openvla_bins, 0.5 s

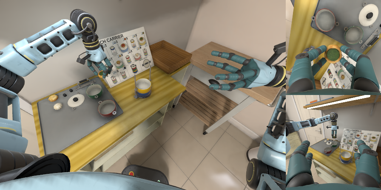R 228 -83 335, -95 -20 25, 32 -72 61, 112, tips 19 -66 131, 19 66 131, -19 66 131, -19 -66 131. L -207 -116 542, -1 63 78, -91 -33 26, 32, tips 18 24 131, 19 -24 130, -19 -26 131, -19 25 131. Base. Camera 565, 0 -62 -78

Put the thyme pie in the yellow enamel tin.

129 128 128 128 128 128 255 128 128 128 128 128 128 128 128 128 128 128 128 218 104 131 129 111 107 67 128 128 128 128 128 128 128 128 128 128 128 128 128 128 128
